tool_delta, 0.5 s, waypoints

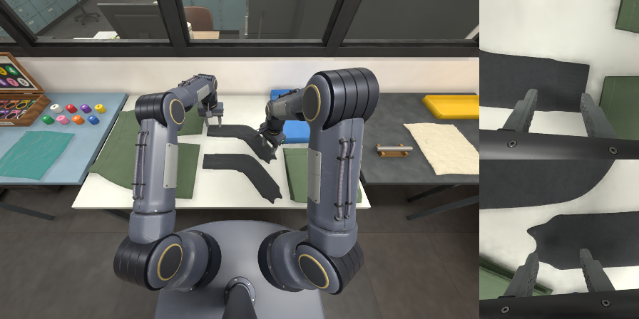R 133 637 460, 0 100 0, -57 0 82, 50. L -130 638 607, 0 100 -1, -100 0 1, 53. Base. Head 0 58. Camera 1474, 0 85 53, 100 0 0

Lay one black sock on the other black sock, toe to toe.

R504505520499500500500 L495504519500499499497 B500500500 E500500
